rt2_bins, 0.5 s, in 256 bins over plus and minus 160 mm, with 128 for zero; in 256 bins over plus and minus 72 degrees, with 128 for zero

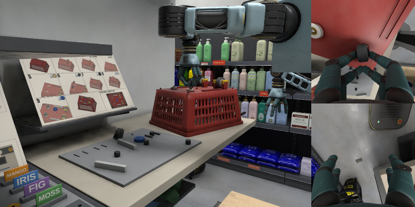R 334 -301 47, 0 0 -100, 0 100 0, 112, tips 19 -66 131, 19 66 131, -19 66 131, -19 -66 131. L 442 218 216, -1 0 -100, -90 -44 0, 19, tips 18 17 130, 19 -17 130, -19 -5 126, -19 5 126. Base. Camera -363 887 303, 84 -51 -17, -52 -85 0

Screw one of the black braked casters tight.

0 128 128 128 128 128 128 0 128 128 128 128 128 128 128 128 128 128 128 128 138 128 129 128 128 58 246 128 139 135 128 114 140 128 118 137 128 137 137 128 128 128
